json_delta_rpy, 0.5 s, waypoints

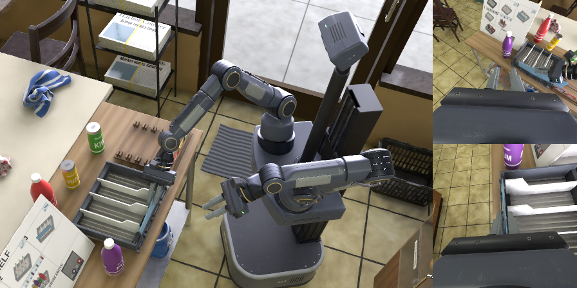R 612 138 918, 33 62 -71, 88 -47 0, 12. L 456 332 1137, 82 5 -58, 7 -100 0, 24. Base. Camera 656 1017 2383, -17 -59 -79, -98 18 8

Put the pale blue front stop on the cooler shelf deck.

{"right": {"position": {"x": -14.9, "y": -29.0, "z": 5.8}, "rotation": {"roll": -9.5, "pitch": 4.9, "yaw": -0.4}}, "left": {"position": {"x": 0.1, "y": 0.0, "z": -0.3}}, "base": {"forward": -0.1, "left": -0.1, "turn_left": 0.0}}
